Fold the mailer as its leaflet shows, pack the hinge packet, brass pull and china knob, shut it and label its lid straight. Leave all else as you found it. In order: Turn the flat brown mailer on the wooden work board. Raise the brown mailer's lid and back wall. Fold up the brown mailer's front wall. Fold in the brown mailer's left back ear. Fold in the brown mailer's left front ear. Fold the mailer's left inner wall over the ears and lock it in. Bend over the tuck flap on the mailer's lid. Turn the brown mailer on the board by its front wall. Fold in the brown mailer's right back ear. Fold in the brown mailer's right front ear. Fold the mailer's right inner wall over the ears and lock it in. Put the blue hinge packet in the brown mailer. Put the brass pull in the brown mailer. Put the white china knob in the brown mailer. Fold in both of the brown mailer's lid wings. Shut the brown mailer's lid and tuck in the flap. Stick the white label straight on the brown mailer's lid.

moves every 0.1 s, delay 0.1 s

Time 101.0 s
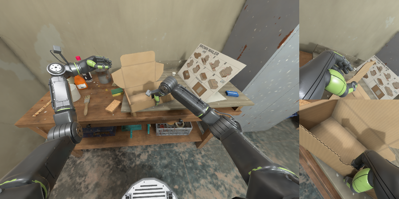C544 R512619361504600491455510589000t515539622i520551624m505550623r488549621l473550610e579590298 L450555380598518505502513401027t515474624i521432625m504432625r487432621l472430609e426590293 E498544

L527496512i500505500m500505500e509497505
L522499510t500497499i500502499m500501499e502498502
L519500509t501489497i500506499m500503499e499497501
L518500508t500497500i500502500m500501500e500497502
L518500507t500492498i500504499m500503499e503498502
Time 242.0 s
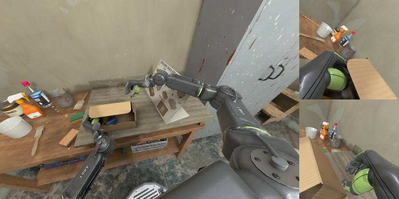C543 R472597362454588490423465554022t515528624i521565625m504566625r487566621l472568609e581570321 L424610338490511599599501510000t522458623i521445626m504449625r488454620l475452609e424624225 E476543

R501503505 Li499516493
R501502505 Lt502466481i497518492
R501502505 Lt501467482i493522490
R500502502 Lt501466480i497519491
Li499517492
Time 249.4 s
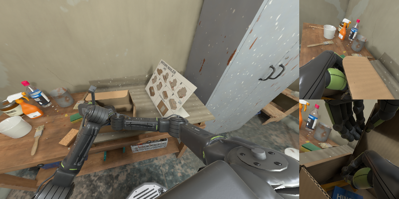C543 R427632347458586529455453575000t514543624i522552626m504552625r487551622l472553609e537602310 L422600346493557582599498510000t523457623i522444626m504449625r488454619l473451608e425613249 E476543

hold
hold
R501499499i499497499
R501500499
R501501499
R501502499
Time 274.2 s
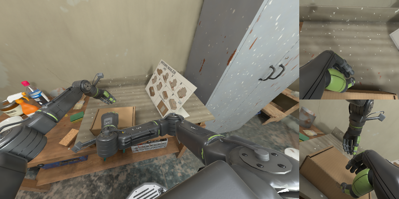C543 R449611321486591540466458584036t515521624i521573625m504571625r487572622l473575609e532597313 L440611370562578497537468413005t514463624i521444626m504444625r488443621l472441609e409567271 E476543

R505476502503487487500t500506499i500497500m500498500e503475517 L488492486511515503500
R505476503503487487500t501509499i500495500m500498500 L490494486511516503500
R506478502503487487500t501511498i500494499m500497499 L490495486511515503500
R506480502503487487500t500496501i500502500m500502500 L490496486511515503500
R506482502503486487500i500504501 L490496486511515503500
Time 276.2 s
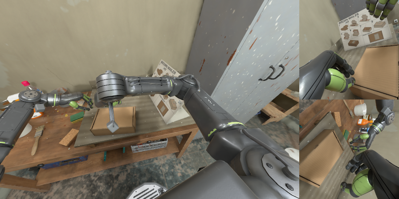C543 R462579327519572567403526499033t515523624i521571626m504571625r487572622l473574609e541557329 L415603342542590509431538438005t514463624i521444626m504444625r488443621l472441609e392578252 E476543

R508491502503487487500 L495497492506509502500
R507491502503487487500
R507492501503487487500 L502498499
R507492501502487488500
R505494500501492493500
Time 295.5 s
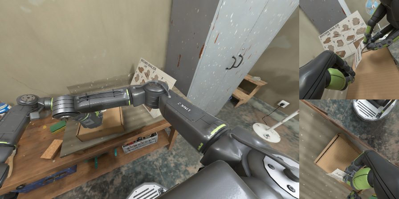C543 R436601329476547585525588459000t515540625i522551626m504553624r488546622l472549610e510558317 L411608341541590512426541447000t515458624i522448626m504450625r488449621l472447609e394579253 E476543

hold
R502508500498504507500
R502517499496507513500
R502520499496506511500 L502498499
R502518499497504506500
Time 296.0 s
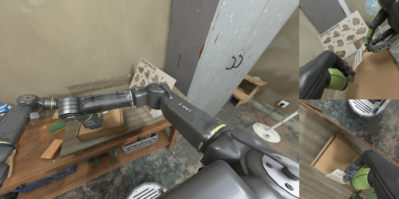C543 R436607329476548585512588454000t515540625i522551626m504553624r488546622l472549610e513564319 L411608341541590512426541447000t515458624i522448626m504450625r488449621l472447609e394579254 E476543

R501515497496502502500
R501512496493500500500
R502510496490500498500
R503508498489500497500
R502504498493500498500
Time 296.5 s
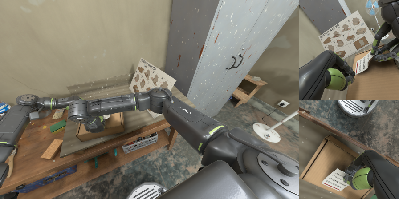C543 R436615328478558579509581443000t515540625i522551626m504553624r488546622l472549610e514568318 L411608341541590512426541447000t515458624i522448626m504450625r488449621l472447609e394579253 E476543

R502501499 Lt501496499i499504499
hold
hold
R501499498500501500500e497494500 L512500502
R500499497e496491500 L523501506t501497499i500503499
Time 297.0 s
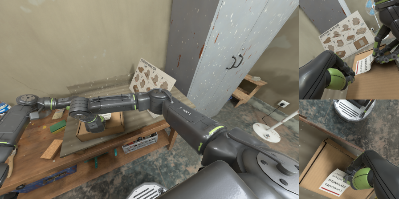C543 R437616327479561576510579439000t515540625i522551626m504553624r488546622l472549610e514567318 L411608341541590512426541446000t514458624i521449626m504450625r488449621l472447609e394579253 E476543

R500498498500501500500 L528502507
Ri499493498m501498500 L528501507500499500500i500502499
L527502507
L526503506
L522505505t501496499
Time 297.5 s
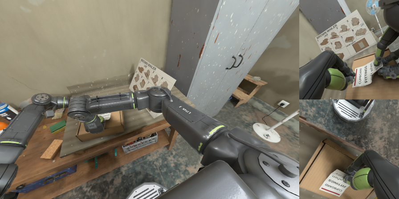C543 R436616327480561576510579439000t515539625i522549625m505553625r488546622l472549610e513566318 L425610345541591512426540446000t514459624i521451625m504450625r488449621l472447609e397583255 E476543

L516509504
Ri499496499 L510512502
L505512500t501496498i500499500
L501507499
hold
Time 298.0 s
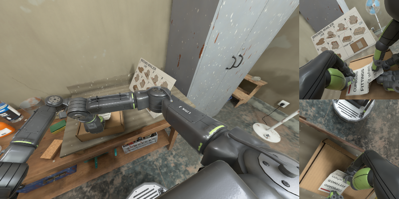C543 R436616327480561576510579439000t515539625i521550626m505553625r488546622l472549610e513566318 L431616347541590512426541446000t514460624i521451625m504450625r488449621l472447609e400586256 E476543

hold
hold
hold
L502499499
L502500499t500496499
L501502499
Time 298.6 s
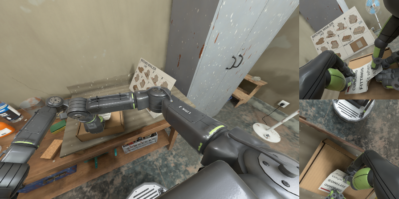C543 R436616327480561576510579439000t515540625i521550626m505553625r488546622l472549610e513566318 L431616347541590513426541446000t514460624i521451625m504450625r488449621l472447609e400586256 E476543

L501503499i501499500
L502503499
L502502499
L502502499t501497499
L502504499t502485494i499505498m500504499
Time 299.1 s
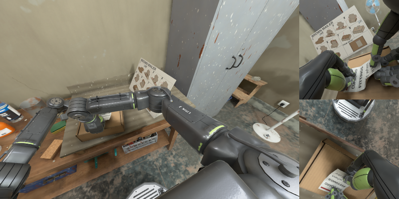C543 R436616327480561576510579439000t515540625i521550626m505553625r488546622l472549610e513566318 L431618347541590513427541446000t514459623i522451625m504450625r488449621l472447609e400587256 E476543

L502499499t503474487i499511494m501507497
Lt504469482i498514492m501509495
hold
L501498499t504475485i497509494m500509495
Lt506477486i502510494m500510495
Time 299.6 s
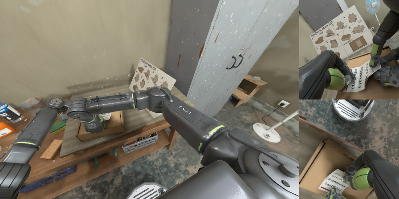C543 R436616327480562576510579439000t515540625i521550626m505553625r488546622l472549610e513566318 L431618347541590512426541446000t509451620i518454623m504447626r488449621l472447609e401587256 E476543

Lt507478486
Lt506483489i505507498m501509496
L502500499500499501500t504490493i506502500m501506497
Rt502507498i500496499m500498499 L502501499t503499498i506497502m501504499
R502497499t501502500i500499500m500499500 L502501499501499500500t500508502i502491504m501502500
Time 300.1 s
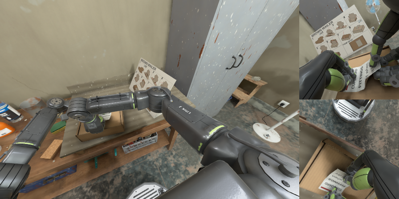C543 R436616327480561576510579439000t515540625i521550626m505553625r488546622l472549610e513566318 L431618347540591513427540445000t512451618i524456623m502446626r488449621l472447609e400587255 E476543

R502496499t500499500i500501500m500501500r500501500l500501500
R501496500t500497500i500505501m500504500r500504500l500504500 Li500495502
R501496499t500495500i500508501m500506500r500507500l500506500 Lt500497499i498503499m501503498
Rt500494499i500512500m500508500r500510500l500510500 Lt503482493i497512495m501507497
Rt500496499i500513499m500507500 L501500499t504472485i496518491m501510494
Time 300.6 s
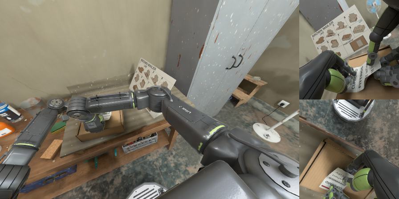C543 R436615327480561576510579439009t515535625i521558626m505560625r488553622l473555610e513565318 L431618347540590514427541445000t512454619i524452625m503448626r488449621l472447609e400588255 E476543

Ri499508498m499505500r500508500l500506500 Lt503478489i497512494m501508496
Ri500501499l500504500 Lt502489495i500505498m502506497
Ri500496500 Lt501498499i502499501m503505498
Rt500500501i500495501 Lt498510503i499492503m501502499
Rm500499500 Lt497511503i499494502
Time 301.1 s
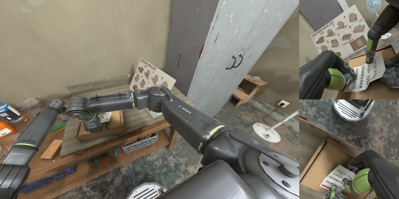C543 R436614327480561576510579439016t515533624i521562625m504565625r488561622l473562610e513565318 L431618347540590514427541445000t514449618i523453624m503448626r488449621l472447609e400588255 E476543

Ri500498500m500498500
Rm500496500 Li501496502
R502499498 Lt497508503i502495502
R503499495
R504498491 L501501499t497516503i502493502m501501500
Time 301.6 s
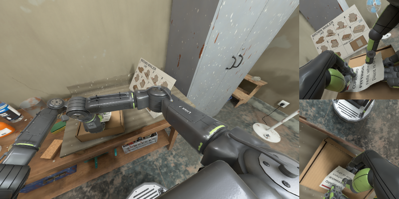C543 R436614326480561576510579439013t515533625i521560625m504562626r488561622l473563610e513565318 L431618347540590514427541445000t513451618i523452625m503448625r488449621l472447609e400588255 E476543

R504498490
R504498490m500498500 L502500499t497513502m501501500
R505498491m500499500 Lt499508502i499500500
R504499492 Lt501506503
R504499492 Lt502509503i498503500
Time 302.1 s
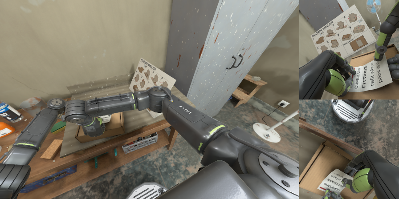C543 R438614321480561576510579439012t515533625i521560625m504560625r488561622l473563610e513566319 L431618347540590514427541445000t511463620i524446627m504449625r488449621l472447609e400588255 E476543

R503499494 Lt503496499i498510497m500504498
R502499497 Lt504483493i497516493m500507496
Lt505475489i497518491m501509495
L501500499t505478490i497512493m501508496
Lt505481492i497509495
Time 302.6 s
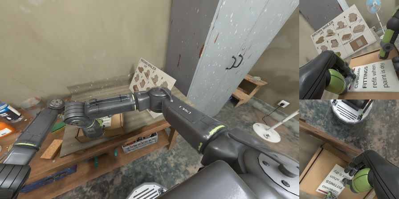C543 R438614320480561576510579439012t515533625i521560625m504560625r488561622l473563610e513566319 L431619347540590514427541445000t511456618i520456623m505451624r488449621l472447609e400588255 E476543

R505495495 Lt505485494i500509496m500507497
R512489489 Lt505493497i502505498m500505498
R521485488 L502495498t504501500i503501500m499502499
R528483492 L503488497t503509503i504496502m499500501
R533481497 L505486490t501510503i501495502m500499500
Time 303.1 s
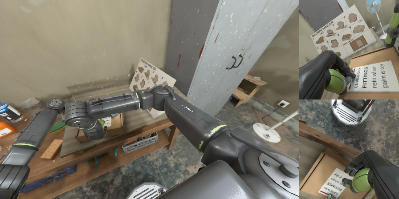C543 R446609316480561576510579439012t515533625i521560625m504560625r488561622l473563610e518564321 L431617346540590514427541445000t512458619i522454624m503450625r488449621l472447609e400587255 E476543

R537480501e527487513 L508490478
R538480503e532480514 L508498476t501497499i500503499m500502499
R538481504e533481512 L505504486t503482493i499511495m500506497
R529486503e524489507 L503508495t505471487i498516492m501509496
R514494502e511496503 L502510499m501507496
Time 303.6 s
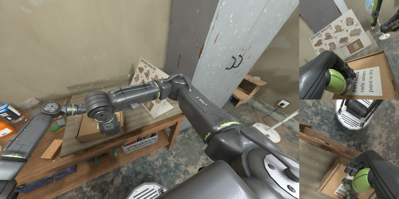C543 R464599317480561576510579439012t515533625i521560625m504560625r488561622l473563610e534557328 L433617339540591514427541445000t513457619i522455624m504452624r488449621l472447609e395591247 E476543

L501508500t503488495i498507497m501504498
Lt504496498i504505498m500502498
L500496499t503505501i504500500m500500501
L501490499t501511503i501496502m500499501
L503487493
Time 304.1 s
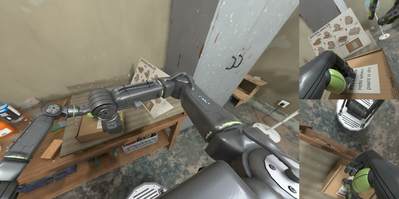C543 R465599317480561576510579439012t515533625i521560625m504560625r488561622l473563610e535556328 L433617339540590514427541445000t513460620i522452625m504451625r488449621l472447609e395591247 E476543

L506489484t500507502
L508494478t501489496i499507497m500503498
L507498478t503475490i498514494m501507496
L505502484t504472487i498516492m501508495
L503506493t503482492i497510495m501505497
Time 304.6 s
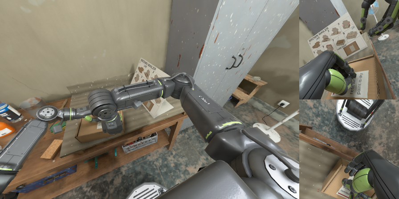C543 R465599317480561576510579439012t515533625i521560625m504560625r488561622l473563610e534556328 L436615330540591514427541445000t514455619i523455623m504452624r488449621l472447609e391593238 E476543

R501499500 L502508498t502493497i498504498m500504498
L502509499t502501500i500501500m500502499
L502506500t500510503i498494502m500500501
Lt500511503i499495502
L501499499t500509503m500499500
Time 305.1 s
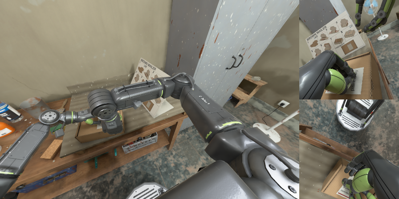C543 R465599317480561576510579439012t515533625i521560625m504560625r488561622l473563610e534556328 L436619329540590514427541445000t513461620i523451625m504451625r488449621l472447609e392594237 E476543

Lt500505502i500499501
Lt502490497i498507497m500503498
Lt503478492i498513494m501506497
Lt504473487i498516492m501508496
Lt504477489i497513493
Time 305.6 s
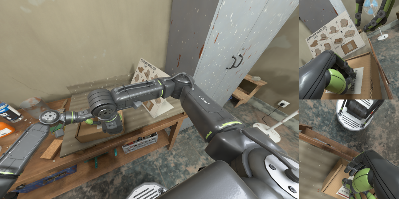C543 R465599317480561576510579439012t515533625i521560625m504560625r488561622l473563610e534556328 L436619329540590514427541445000t514455620i524455624m504452624r488449621l472447609e392594237 E476543

hold
L502499500i500515493
Lt506484492i502513494m500506496
Lt505492496i503508497m500504498
Lt503500499i503503499m500501499
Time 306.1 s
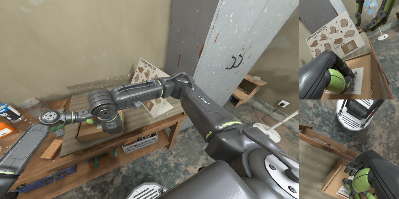C543 R465599317480561576510579439012t515533625i521560625m504560625r488561622l473563610e534556328 L436619329540590514427541445000t511455619i519453624m503451624r488449621l472447609e392594237 E476543

Lt502509502i503498501m500499501
Lt501510502i500496501m500498501
L501500500
L501502500t501504502i500499501m500499501
Lt502489497i499507497m501503498
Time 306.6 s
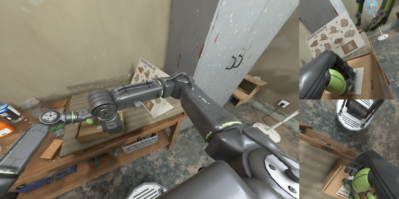C543 R465599317480561576510579439012t515533625i521560625m504560625r488561622l473563610e534556328 L436619330540590514427541445000t514463621i522449625m503450625r488449621l472447609e392594238 E476543

Lt503477491i498514493m501507496
Lt504474488i498516492m501508495
hold
Lt504482491i496511494
Li500515493m501508497
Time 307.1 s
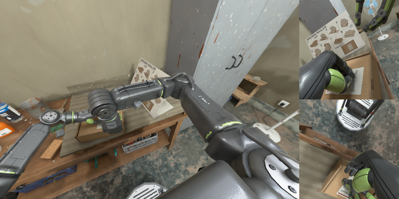C543 R465599317480561576510579439012t515533625i521560625m504560625r488561622l473563610e534556328 L436619330540590514427541445000t511454619i519452624m503450624r488449621l472447609e392595238 E476543

L501500499t507481491i500516492e498496501
L501495499e497495501
L501492496t506486493i500512494m502507497
L504492488t504494497i500506498m502504498
L506495482t502502500i500502500m501502499
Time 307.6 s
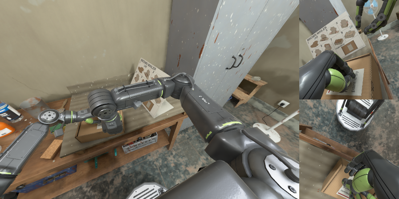C543 R465599317480562576510579439012t515533625i521560625m504560625r488561622l473563610e534556328 L437617327540590514427541445000t513454619i521453624m504451625r488449621l472447609e390593235 E476543

L506500484t501510502i501498501m500500501
L504505490t500510503i500497501
L503507496t500508502m500499500
L501507499t501505501
L501504500t502488496i499507498m501503498
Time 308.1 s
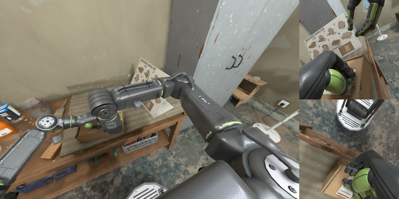C543 R465599317480561576510579439012t515533625i521560625m504560625r488561622l473563610e534556328 L438619323540590514427541445000t514462621i523450626m504450625r488449621l472447609e389595231 E476543

Lt503477490i498514493m501507496
Lt504473488i498516492m501508496
Lt504478489i496512494
Lt504481491i496509496m501508496
Li500512494
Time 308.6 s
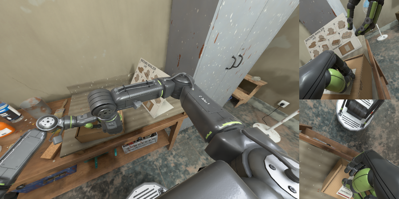C543 R465599318480561576510579439012t515533625i521560625m504560625r488561622l473563610e534556328 L438620323540590514427541445000t510454619i518456623m504449625r488449621l472447609e389595232 E476543

Rt500494500i500506500m500507500r500506500l500507500 L502499499i501512493m501510495
Rt500487500i500514500m500514500r500509500l499513500 L502491499t508480490
Rr500510500l500512500 L498482498t507482490i501510494m500509495
Rr500509500l500508499 L486475495t504494496i501499500m499500498r499493501l499494501
L475474492t502515503i502484504m499488501r499485501l499486501
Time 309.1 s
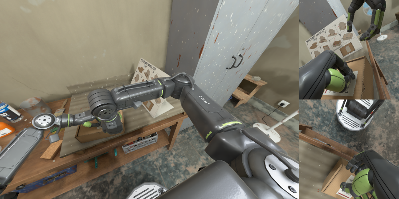C543 R465599317480561576510579439037t515521625i521573625m504573625r488572622l472576609e534556328 L435613322540591514427541445000t510453619i519456623m503448625r488448622l472446609e387592231 E476543

L467475490t502528504i503473504m499478501r500481500l500482501
L463477489t501530505i504472504m500482502r501487499l501484499
L463477489t501519502i501481501m501487500r501490499l500489499e489483493
L467478490t501507501i500492500r500494500l500494499
L481487493i498498499
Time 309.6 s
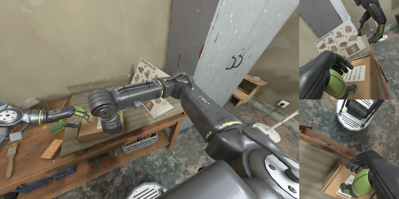C543 R465599317480561576510579439039t515520625i521574625m504574625r488575622l472577609e535556328 L416601317540590514427541445042t513482623i523425627m504426626r488427621l472424609e382584226 E476543

L495496497m500500499
Lt501499500
hold
L502498500t502499501i499500499
hold
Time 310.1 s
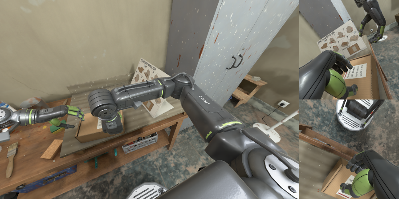C543 R465599317480561576510579439039t515520625i521574625m504574625r488575622l472577609e535556328 L414600316540590514427541445041t514481624i522425626m504426625r488425622l472423609e381584226 E476543

hold
hold
hold
hold
hold
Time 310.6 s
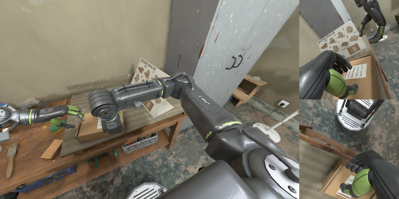C543 R465599317480561576510579439039t515520625i521574625m504574625r488575622l472577609e535556328 L414600316540590514427541445041t515481624i521425625m504426625r488425622l472423609e381584226 E476543

hold
hold
hold
hold
hold
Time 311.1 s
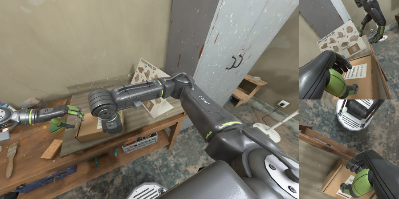C543 R465599317480561576510579439039t515520625i521574625m504574625r488575622l472577609e535556328 L414600316540590514427541445041t515481624i521425625m504426625r488425622l472423609e381584226 E476543

done
